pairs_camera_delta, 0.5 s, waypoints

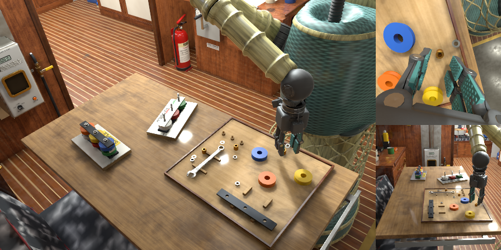R 316 66 1035, 8 76 64, 99 -15 6, 37. Camera 1653, -9 -76 -64

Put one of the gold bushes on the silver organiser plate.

position x=-3 y=-4 z=+14 rotation rx=-0.1 ry=+0.1 rz=-0.1 grip=-13
